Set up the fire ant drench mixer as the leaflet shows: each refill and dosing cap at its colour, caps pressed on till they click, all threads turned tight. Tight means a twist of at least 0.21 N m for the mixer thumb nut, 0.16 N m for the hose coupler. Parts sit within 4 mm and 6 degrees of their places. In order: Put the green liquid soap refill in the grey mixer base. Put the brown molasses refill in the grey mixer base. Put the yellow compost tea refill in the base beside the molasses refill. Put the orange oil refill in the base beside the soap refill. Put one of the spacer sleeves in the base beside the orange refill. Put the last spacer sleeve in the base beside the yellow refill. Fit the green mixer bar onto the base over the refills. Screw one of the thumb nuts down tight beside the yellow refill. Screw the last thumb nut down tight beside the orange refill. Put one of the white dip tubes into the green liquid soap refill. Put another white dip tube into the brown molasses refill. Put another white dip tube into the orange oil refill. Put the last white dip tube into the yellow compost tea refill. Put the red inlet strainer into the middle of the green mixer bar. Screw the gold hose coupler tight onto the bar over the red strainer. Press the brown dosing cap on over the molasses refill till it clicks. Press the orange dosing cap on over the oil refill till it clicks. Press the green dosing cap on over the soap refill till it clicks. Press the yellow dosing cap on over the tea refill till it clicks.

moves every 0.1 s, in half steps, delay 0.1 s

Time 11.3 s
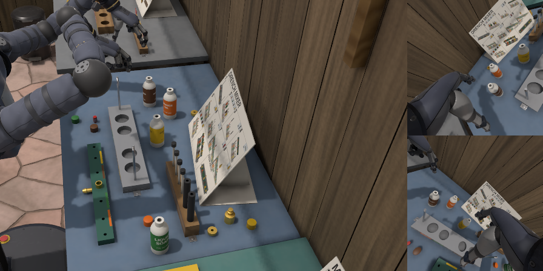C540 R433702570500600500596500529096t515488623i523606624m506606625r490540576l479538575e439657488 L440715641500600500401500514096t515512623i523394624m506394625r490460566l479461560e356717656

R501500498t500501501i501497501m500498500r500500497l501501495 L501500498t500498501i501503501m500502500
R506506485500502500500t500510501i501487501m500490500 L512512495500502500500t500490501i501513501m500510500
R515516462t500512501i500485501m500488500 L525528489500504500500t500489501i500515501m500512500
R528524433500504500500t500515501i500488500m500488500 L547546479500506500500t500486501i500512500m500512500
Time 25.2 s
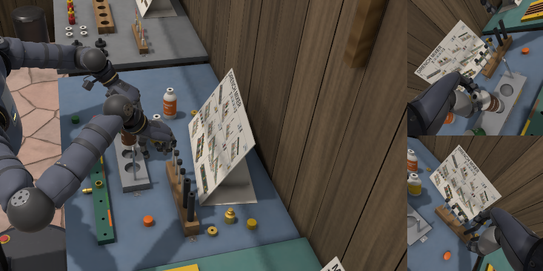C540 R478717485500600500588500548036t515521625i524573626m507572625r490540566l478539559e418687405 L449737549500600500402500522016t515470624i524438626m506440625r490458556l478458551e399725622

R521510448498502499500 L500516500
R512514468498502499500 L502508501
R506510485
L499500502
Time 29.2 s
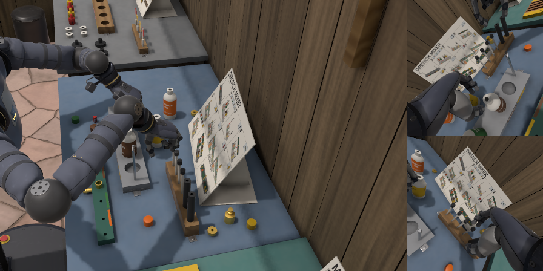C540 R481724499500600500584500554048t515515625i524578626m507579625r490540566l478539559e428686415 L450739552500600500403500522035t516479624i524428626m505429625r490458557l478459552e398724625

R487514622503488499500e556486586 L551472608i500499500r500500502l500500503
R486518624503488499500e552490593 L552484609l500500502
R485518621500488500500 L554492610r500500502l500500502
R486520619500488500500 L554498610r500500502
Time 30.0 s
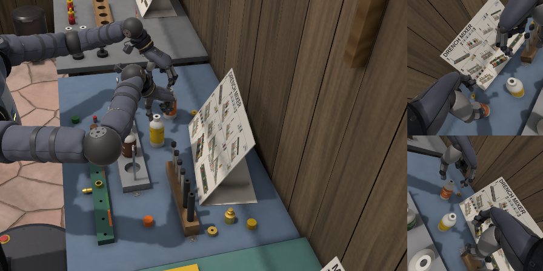C540 R474733556500600499572501569048t515515625i524578626m507579625r490540566l478539559e449684458 L474732600500600500403500522049t515485624i524421626m506421625r490459565l478460559e387718640

R491534567501494498500 L530540559r500501501
R495536541501496498500 L518544533
R499532518 L509538512
R501524503 L502526501
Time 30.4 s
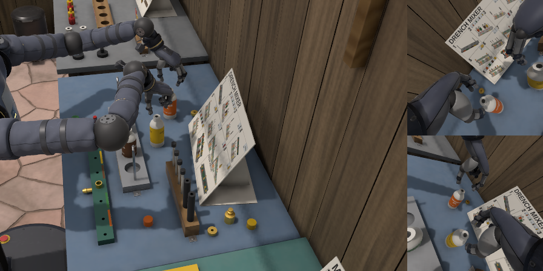C540 R472740572500600500569500573048t515515625i524578626m507579625r490540566l478539559e450688473 L481740615500600500403500522049t515485624i524421626m506421625r490460566l479461560e386719640

R501512498 L499514497
hold
R498500499
R498500499500498500500 L499498502
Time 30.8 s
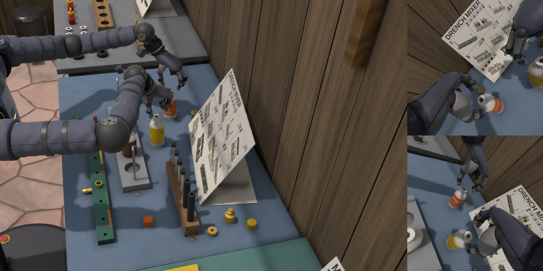C540 R472744572500600500569500573048t515515625i524578626m507579625r490540566l478539559e451690473 L481744615500600500402500522049t515485624i524421626m506421625r490460566l479461560e385721640

R500500500
L499498497
L499500497
R499502497t500507500i500494500m500495500
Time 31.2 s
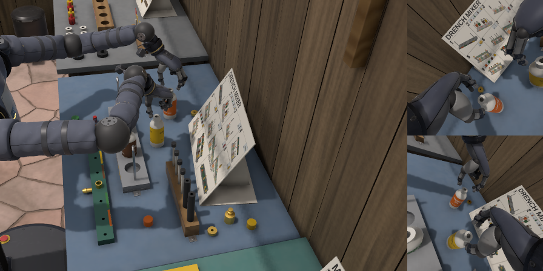C540 R472744572500600500568500573048t515515625i524578626m507579625r490540566l478539559e451690473 L481744615500600500402500522049t515485624i524421626m506421625r490460566l479461560e385721640

R499520497 L500500500
R499538497t500507500i500493500m500495500
R498538496t500505500i500493500m500495500
R497528498t500505500i500493500m500495500
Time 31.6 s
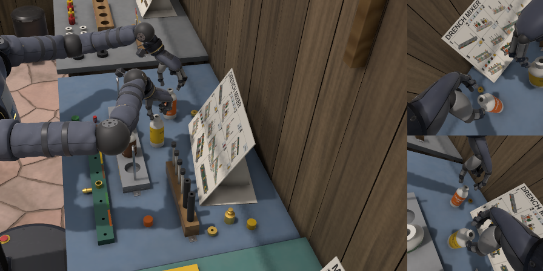C540 R472748572500600500568500573036t515522625i524572626m507574625r490540566l478539559e451692473 L481744615500600500402500522049t515485624i524421626m506421625r490460566l479461560e385721640

R498514499t500505500i500492500m500495500
Rt500505500i500493500m500495500
Rt500505500i500492500m500495500
R500500500t500500499i500497499m500495500
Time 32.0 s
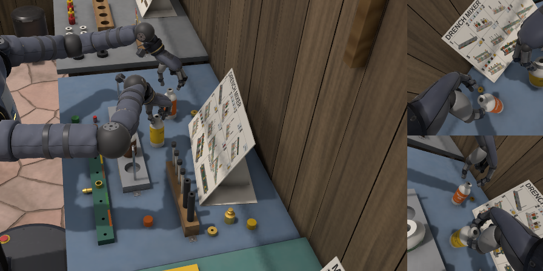C540 R472752572500600500568500573024t515527625i524564626m507568625r490540566l478539559e451694473 L481744615500600500402500522049t515485624i524421626m506421625r490460566l479461560e385721640

Rm500494500
Rm500494500
Rt500501500m500494500
Rt500500501m500494500
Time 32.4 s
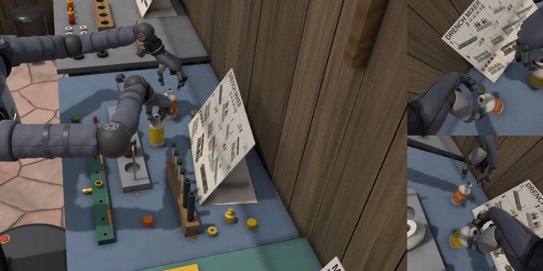C540 R472752572500600500568500573021t515526624i524562626m507562626r490540566l478539559e451694473 L481744615500600500402500522049t515485624i524421626m506421625r490460566l479461560e385721640

Rt500506499i499497499m499498499
Rt501515496i499493498m499495497r500500497l501500498
Rt502518495i499492498m499494496
Rr500500497l501501497
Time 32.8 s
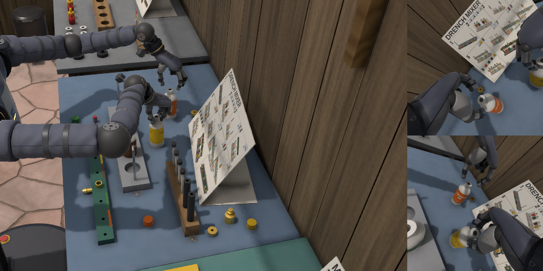C540 R472752572500600500568500573018t515527624i524561625m506559626r490540566l478539559e451694473 L481744615500600500402500522049t515485624i524421626m506421625r490460566l479461560e385721640

R500494500t502517495i498490497m500492496r500500497
R503474495t502518495i498489497r500500497l501500498
R508448486t502519494i498489496m500491496r500500497l500500498
R520432458t502521494i498488496m499490496r500500497l500500498
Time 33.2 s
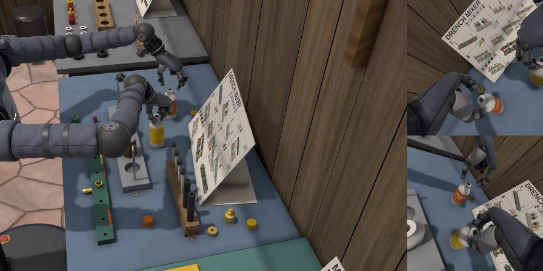C540 R472750571500600500568500573017t515528624i524561626m506559625r490540562l479540556e451693472 L481744615500600500402500522049t515485624i524421626m506421625r490460566l479461560e385721640

R530428425t502523492i498487495l500500498
R525438397r500501497l500501498
R505452385m500490495l500501498
R468470389l500501498
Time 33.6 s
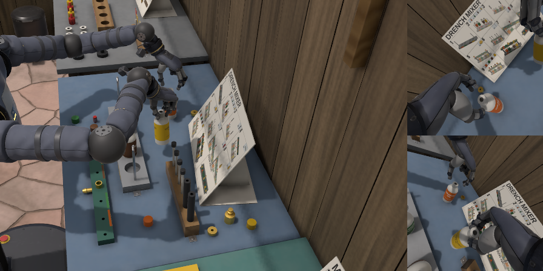C540 R477736556501600500568499573016t514528624i525560626m506558625r490540559l479540553e449687458 L481744615500600500402500522049t515485624i524421626m506421625r490460566l479461560e385721640

R433486404e465490401
R416502430t503523492r500501499l500501499e468494424 L496498502
R412516456e477502452
R429528475e487508474
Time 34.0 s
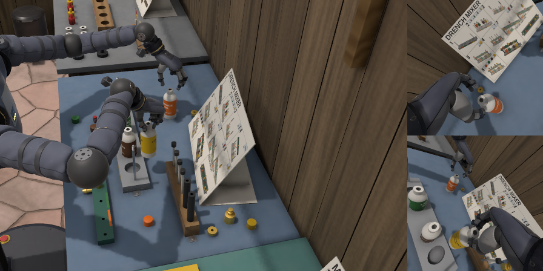C540 R465733535501600501568499573016t514528624i525560625m507558625r490541557l478541551e442685436 L481744615500600500402500522049t515485624i524421626m506421625r490460566l479461560e385721640

R449534489t504523492r499501499
R472532496 L503502499
R491526499499500502500
R500516500
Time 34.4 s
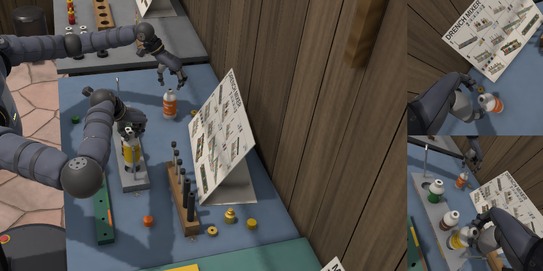C540 R454739531501600500568499573016t515528624i525560626m507558625r490542556l478542551e441688432 L481744615500600500402500522049t515485624i524421626m506421625r490460566l479461560e385721640

R500508500
hold
hold
hold
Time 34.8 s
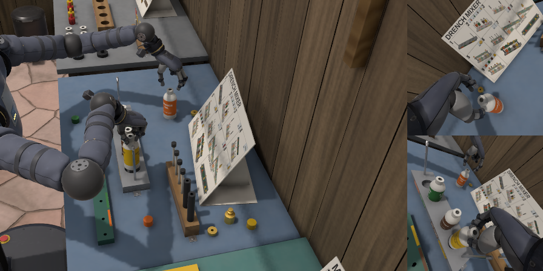C540 R454742531500600500568500573016t515528624i525560626m507558625r489542556l478542551e441689432 L481744615500600500402500522049t515485624i524421626m506421625r490460566l479461560e385721640

R499500502
R500504504
R500508504 L497500501
R499510502
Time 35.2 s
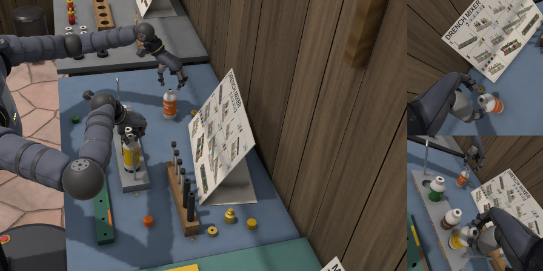C540 R454743532500600500568500573016t515528624i525560626m507558625r489542556l478542551e441689432 L481744615500600500402500522049t515485624i524421626m506421625r490460566l479461560e385721640

R498510499i496486495m499491496r500501500
R498508499 L500498500
R500508500
R500510500
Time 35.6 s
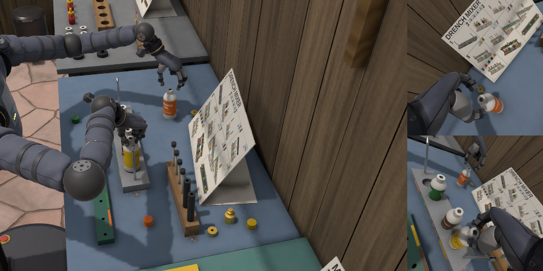C540 R454745532500600500568500573016t515528624i524560626m506558625r490543556l478542551e441691433 L481744615500600500402500522049t515485624i524421626m506421625r490460566l479461560e385721640

R500510500
R500508500
R498508499
R498510499
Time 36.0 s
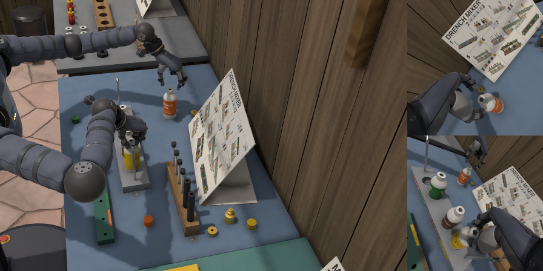C540 R454747532500600500568500573016t515529624i524561626m506558625r490543556l478542551e441692433 L481744615500600500402500522049t515485624i524421626m506421625r490460566l479461560e385721640

R498510499
R500508500
R500504500
R500498500
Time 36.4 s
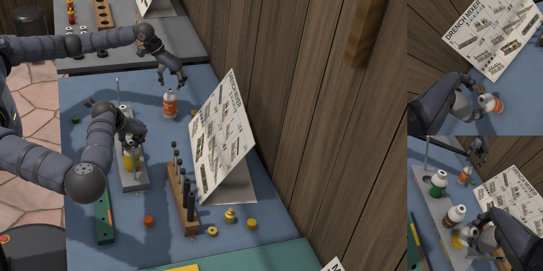C540 R454749532500600500568500573016t515529624i524561626m506558625r490543556l478542551e441693433 L481744615500600500402500522049t515485624i524421626m506421625r490460566l479461560e385721640

hold
hold
hold
hold
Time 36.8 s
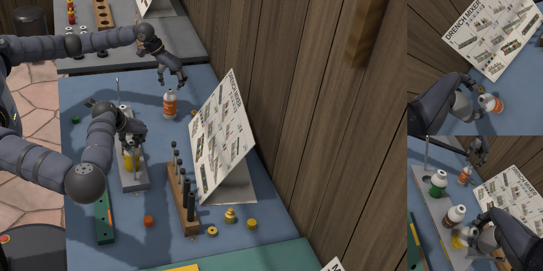C540 R454749532500600500568500573016t515529624i524561626m506558625r490543556l478542551e441693433 L481744615500600500402500522049t515485624i524421626m506421625r490460566l479461560e385721640

hold
L500502500t500499500i500501500
L498520499t500495500i500505500m500505500
Rt502522493 L498538499i500506500
L497538501t500495500i500506500
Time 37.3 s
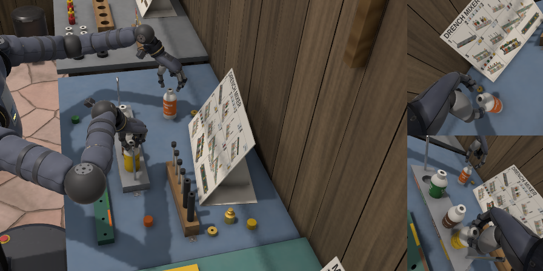C540 R454749532500600500568500573016t515529624i524561626m506558625r490543556l478542551e441693433 L481747615500600500402500522044t515483624i524424626m506423625r490460566l479461560e385722640

L497526501t500496500i500506500m500504500
L498512499t500496500i500506500m500504500
L500504500t500496500i500506500m500504500
L500500500t500496500i500506500m500504500
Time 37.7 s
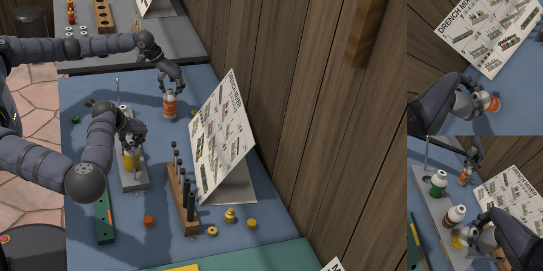C540 R454749532500600500568500573016t515528624i524561626m506558625r490543556l478542551e441693433 L481752615500600500402500522033t515478624i524431626m506429625r490460566l479461560e383725640

Lt500496500i500506500m500504501
Lt500495500i500506500m500504501
Lt500495500i500507500m500505500
Lt500495500i500501500m500506500
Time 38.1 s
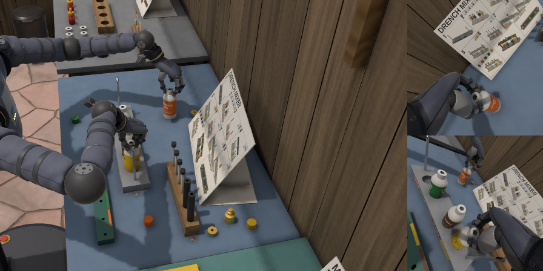C540 R454749532500600500568500573016t515528624i523560626m506558625r490543556l478542551e441693433 L481752615500600500402500522023t515473625i524438626m506433626r490460566l479461560e383725640

Lt500500499i499500499m500506500
Lm500506500
Lt500494499i499506499m500502499
Lt501484497i499510498m500504497r500499498l500499498
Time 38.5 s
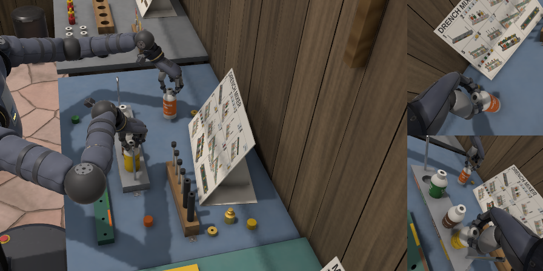C540 R454749532500600500568500573016t515528624i523560626m506558625r490543556l478542551e441693433 L481752615500600500402500522020t515474624i524438626m506439626r490460566l479461560e383725640

Lt502479495i499511497m500506496r500500497l501500497
Rt501517495i498489496m500493497 L498496499r500500497l501500497
Rt500506499i499496499m500498499 L497476501i498511496m500508497r500500497l501500497
R500496500t500499500i500501500m500501500 L492452498t502481494r500500497
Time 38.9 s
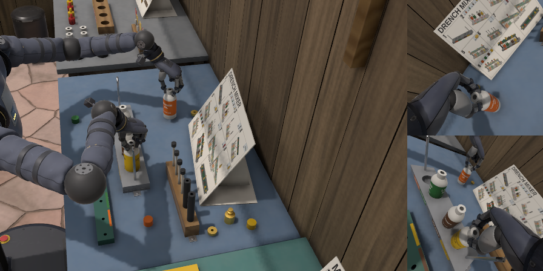C540 R454749532500600500568500573016t515528624i523561626m506558625r490543556l478542551e441693433 L481751615500600500402500522017t515471625i525439626m506439625r490460563l479461557e383725640

R498496499t500498500i500502500m500502500 L466436487t503479493i497513496m499509496r500500497l500500498
R498494499t500497500i500503500m500503500 L433432475t503477492r500500497l500500498
R497474501t500497500i500504500m500504500 L410444468t503476491i497514495m499510495l500500498
R498452499t501489500i500513500m500515500r500498503l501498503 L396462465t503477492r500499497l500499498
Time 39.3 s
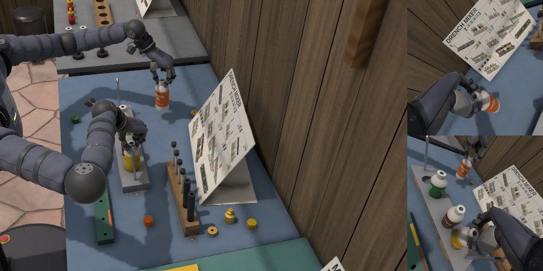C540 R454748532500600500568500573023t514524624i523563626m506561626r490543556l478542551e441693433 L471738611501600500402501522016t514470624i525439626m506439625r490460560l479461554e380721643

R507426492500502500500t501487500i500513500m500515500r500497504l500499503 L390480462i497515494l500499498
R518406481500506500500t501493500r500498507l500499504 L393492461t504477492e437496533
R539406460500510500500t500500499l500499502 L403502464
R557420441500512500500t500503500r500499503l501498504 L417508468m500509496r499499499l500499499
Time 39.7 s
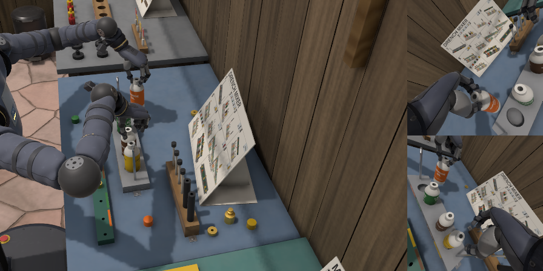C540 R457731529500600500570499571048t515514624i523576626m506576626r490540562l478541555e440686430 L448735603501600500402501522015t514470624i525439626m505439625r491459557l479460552e367721651

R573444427499514502500r500500502l501499504 L440518477
R581466420499516502500r500500502 L462526485
R586484416500518500500 L482524492r500498499l500499499
R586496416500518500500r500500502l500500501e473506466 L495520497
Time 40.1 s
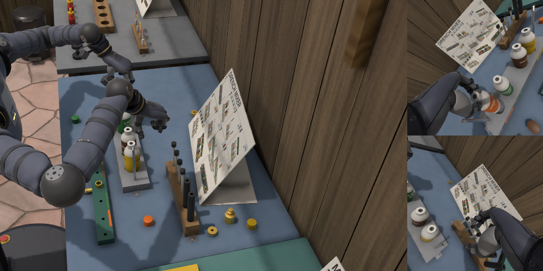C540 R474719512499600500578500563045t515516624i523577626m506577626r490540565l479539559e433683421 L436739599501600500402501522015t514470624i526439626m505439625r490458556l478459551e357722654

R584512415498518499500 L500514500
R580522417499518497500 L500506500
R573534427500518500500
R562542437500514500500
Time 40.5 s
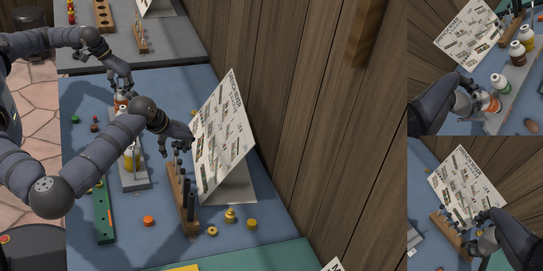C540 R492723494500600500586500551045t515516624i523577626m506577626r490540566l478539559e428686415 L436742599500600500402500522015t514470624i526439626m505439625r490457556l478458550e356723654

R544550456499510497500 L500500500
R524548475499506497500
R509538489
R501526498 Lt505477492i496516495
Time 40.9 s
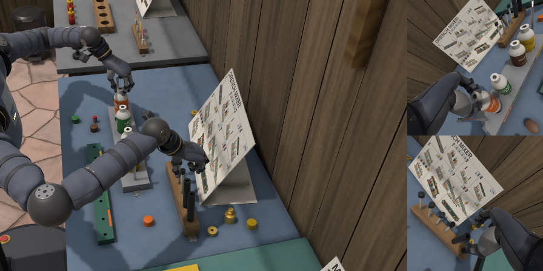C540 R501733486500600500589500546045t515516624i523577626m506577626r490540566l478539559e427690413 L436742599500600500402500522015t514470624i526439626m505439625r490457556l478458550e356723654

R499514502
hold
hold
hold
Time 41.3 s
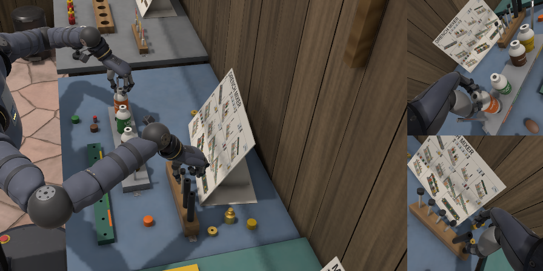C540 R501736486500600500589500546045t515517624i523577626m506577626r490540566l478539559e427691413 L436742599500600500402500522015t515470624i526439627m505440625r490457556l478458550e356723654

L498500499
L498502496
L499506495i495517493m501508497
L499508495
R498500499 L498510499
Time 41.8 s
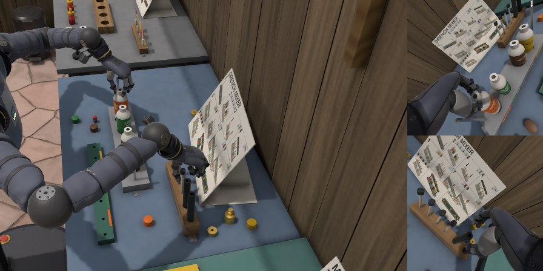C540 R501736486500600500589500546045t515516624i523577626m506577626r490540566l478539559e427691413 L435743598500600500402500522015t515470624i525439627m506440625r490457556l478458550e356723654

L500510500
L500508500
L498498499
hold
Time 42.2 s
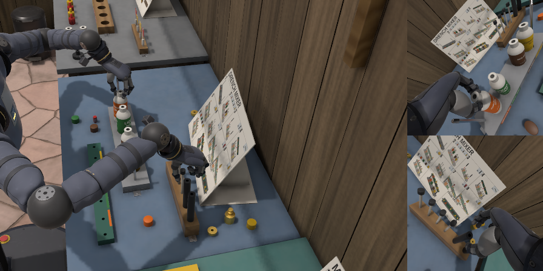C540 R501736485500600500589500546045t515516624i523577626m506577626r490540566l478539559e427691413 L436745598501600500402501522016t516470624i524439626m506439625r490457556l478458550e355724654

hold
hold
hold
hold
L500494500
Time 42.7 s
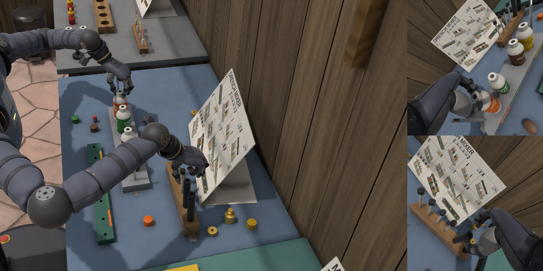C540 R501736485500600500589500546045t515516624i523577626m506577626r490540566l478539559e427691413 L435745598500600500403500522016t516470624i524439626m506439625r490457556l478458550e355724654

L500490500
L500490500
L500492500
L500494500
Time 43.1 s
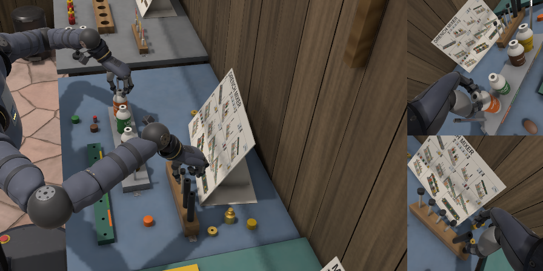C540 R501736485500600500589500546045t515516624i523577626m506577626r490540566l478539559e427691413 L435743598500600500403500522016t516470624i524439626m506439625r490457556l478458550e356723654

hold
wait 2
L502500504
L506502506
L502506504
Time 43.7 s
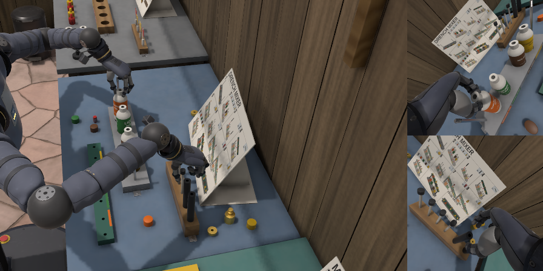C540 R501736485500600500589500546045t515516624i523577626m506577626r490540566l478539559e427691413 L436743598500600500403500522016t516470624i524439626m506439625r490457556l478458550e356723654

L500508500
L500510500
L500510500
L498510499
